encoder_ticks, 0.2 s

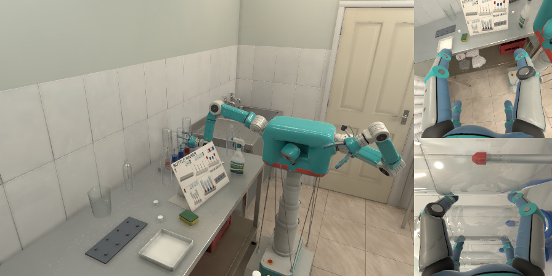R joints 145 105 132 103 -4 -83 39, 109 -845 173, 13 -99 0, 70 9 -71, 110, tips 0 -61 123, 62 0 123, 0 62 123, -61 0 123. L joints 73 60 -17 88 -62 98 -91, 456 228 448, 7 -74 -67, -86 -39 34, 126, tips 0 73 123, 73 0 123, 0 -73 123, -73 0 123. Torso joints 478. Base. Camera 1820 258 1041, -82 -42 -39, -46 89 1
3699,3241,3555,3220,2004,1099,2495,110,0,-61,123,62,0,123,0,62,123,-61,0,123,2878,2736,1855,3051,1346,3163,1018,126,0,73,123,73,0,123,0,-73,123,-73,0,123,478,0,0,2048

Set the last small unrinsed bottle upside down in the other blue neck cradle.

3699,3242,3555,3220,2004,1099,2495,109,0,-61,123,61,0,123,0,62,124,-62,0,123,2878,2736,1855,3051,1346,3163,1018,126,0,73,123,73,0,123,0,-73,123,-73,0,123,478,0,0,2048
